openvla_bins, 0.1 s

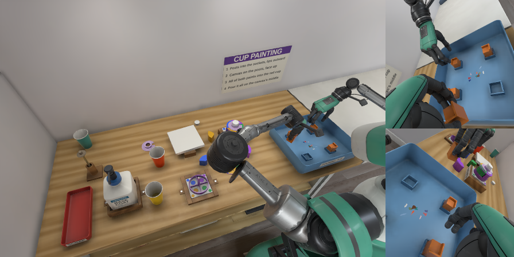R 645 -39 1062, 3 69 72, -97 20 -15, 50, tips 15 14 124, 24 79 125, 6 79 125, -10 41 65, -22 40 58. L 451 32 927, 4 65 76, -72 55 -43, 24, tips 15 -28 124, 24 -66 125, 6 -66 125, -10 -43 56, -22 -42 51. Base. Camera 848, -3 -69 -72

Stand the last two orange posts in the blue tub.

128 128 128 128 128 128 132 128 128 128 128 128 128 128 128 128 128 127 128 128 128 128 146 132 127 127 140 142 24 128 128 128 128 128 128 128 128 128 128 128 128 128 128 128 128 128 128
